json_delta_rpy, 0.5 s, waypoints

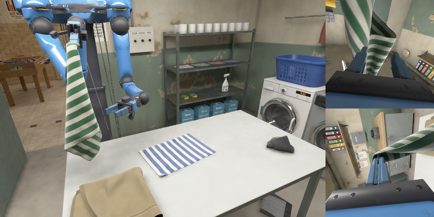R 559 -63 1429, 93 -11 -34, -35 -5 -94, 2. L 532 43 1114, 53 -85 -1, 85 53 0, 58. Base. Camera 1386 -47 1476, -85 35 -39, 39 92 -3

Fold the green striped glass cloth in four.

{"right": {"position": {"x": 0.8, "y": 1.6, "z": 0.5}, "rotation": {"roll": 0.0, "pitch": -0.1, "yaw": -6.6}, "grip": 0.00}, "left": {"position": {"x": 1.6, "y": -3.0, "z": 1.1}, "rotation": {"roll": -0.3, "pitch": -0.2, "yaw": -1.6}, "grip": 0.64}, "base": {"forward": 0.0, "left": -0.1, "turn_left": 0.0}}
